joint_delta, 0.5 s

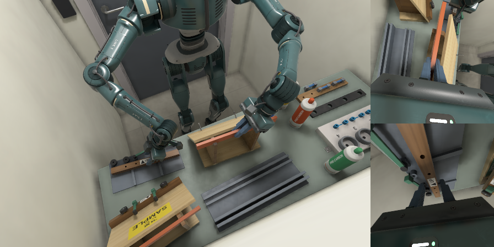R joints 72 51 -97 86 56 -92 -42, 465 -420 60, -6 -54 -84, 99 -12 0, 38. L joints 77 3 -69 49 -85 74 -53, 578 -85 214, -3 -58 -81, -100 5 0, 9. Torso joints 484. Base. Camera 839 -321 842, -51 12 -86, 38 92 -10

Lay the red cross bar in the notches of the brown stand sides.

R500501500501500500500500 L501503502505503503504491 B500500500
